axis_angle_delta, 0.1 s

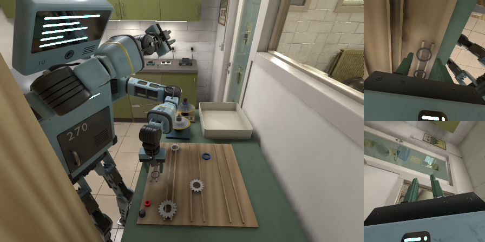R 322 356 579, 3 100 2, -54 0 84, 29. L 383 49 55, 0 0 -100, -92 -40 0, 54. Base. Camera 715 -392 688, -34 76 -55, 91 41 1

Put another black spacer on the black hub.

right position: 0.0 0.0 0.0
left position: 0.0 0.1 -1.6; rotation: 0.49 0.68 0.55 0.1
base: 0.0 0.0 0.0
